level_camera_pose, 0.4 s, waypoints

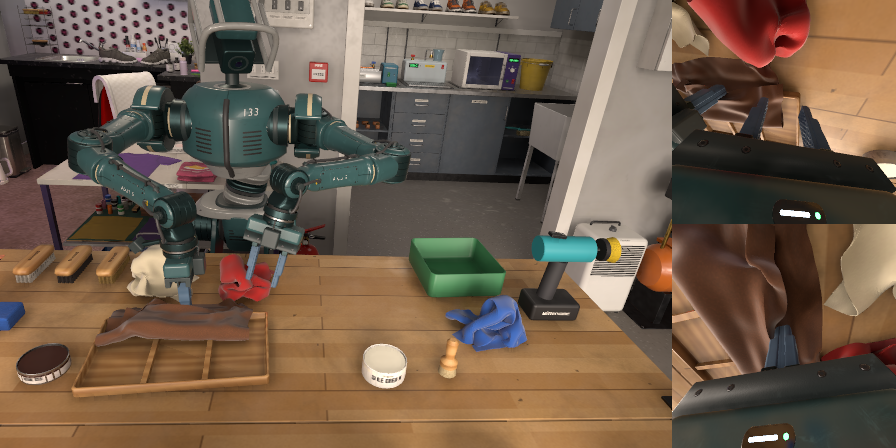R -274 569 779, 4 100 -7, -15 7 99, 0. L -124 514 817, -23 95 -21, 97 21 -14, 44. Base. Camera 604, 2 43 90, 100 -6 0
R431642445504600493485507599000 L469628454477595479597521486044 B500500500

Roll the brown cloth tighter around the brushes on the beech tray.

R431642443504600495485506599000 L469629454
